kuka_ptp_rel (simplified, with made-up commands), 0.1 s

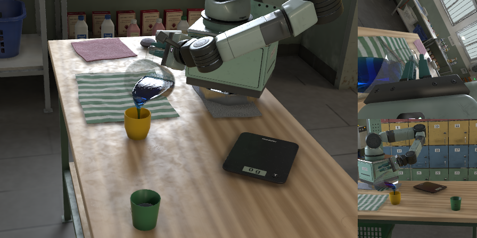R joints -59 81 -65 126 8 53 -132, 252 -168 218, -51 -82 -26, -51 5 86, 13. Camera 1718 386 829, -84 -27 -47, -33 94 6

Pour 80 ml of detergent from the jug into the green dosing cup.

GRIP(0.0)
